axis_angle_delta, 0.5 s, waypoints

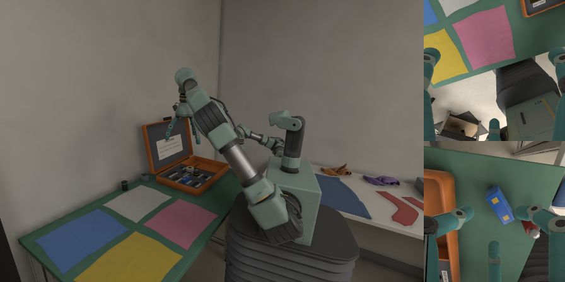R 313 -526 89, 1 0 -100, -84 54 -1, 61, tips 0 -39 147, 34 19 146, -33 19 147. L 452 -1 396, 0 0 -100, 0 -100 0, 142, tips 0 82 147, 71 -41 147, -71 -41 147. Base. Camera 92 736 622, 30 -91 -28, -95 -32 4

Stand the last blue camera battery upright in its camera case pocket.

right position: -0.6 -0.3 -4.4; rotation: 0.26 0.57 0.78 1.0; gripper: 6.1; index: 0.0 0.0 0.0; middle: 0.0 0.0 0.0
left position: 0.1 0.0 -0.1; rotation: 0.17 0.98 -0.03 0.1
base: 0.0 0.0 0.0
